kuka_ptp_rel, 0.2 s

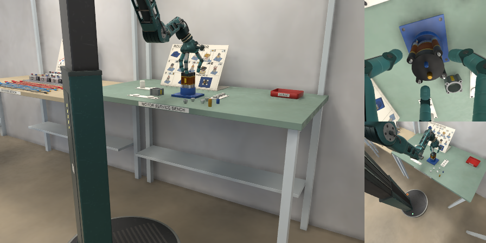R joints -43 30 76 -32 -82 -127, 490 298 992, 0 0 -100, -97 22 0, 81, tips 0 -49 153, 43 25 153, -42 24 153. Torso joints 826. Base. Camera -300 -1185 1166, 43 86 -26, 89 -45 0

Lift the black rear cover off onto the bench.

PTP_REL {A1 0.02, A2 -0.11, A3 -1.55, A4 -0.14, A5 1.41, A6 0.89}
GRIP(73.4)
SET_thumb({thumb_x 0.0, thumb_y 6.2, thumb_z 0.0})
SET_index({index_x -4.9, index_y -2.5, index_z 0.0})
SET_middle({middle_x 4.7, middle_y -2.9, middle_z 0.0})
